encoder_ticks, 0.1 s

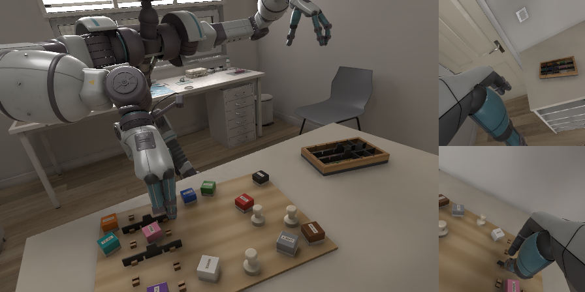R joints 128 69 -108 119 46 -73 87, 714 -378 101, 7 -1 -100, 89 -46 7, 0, tips 21 44 153, 24 73 155, 8 54 93. L joints 84 89 -29 127 82 -82 39, 564 423 324, 0 0 -100, -100 0 0, 119, tips 22 14 152, 30 -130 154, 6 -130 154. Torso joints 419. Camera 1090 -558 425, -67 59 -44, 70 71 -10
3499,2838,822,3403,2577,1218,3042,0,21,44,153,24,73,155,8,54,93,2999,3055,1720,3498,2983,1114,2487,119,22,14,152,30,-130,154,6,-130,154,419

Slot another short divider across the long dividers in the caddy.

3495,2870,830,3399,2575,1191,3054,0,21,43,153,23,73,155,8,54,93,3000,3054,1721,3497,2983,1111,2487,119,22,14,152,30,-130,154,6,-130,154,419
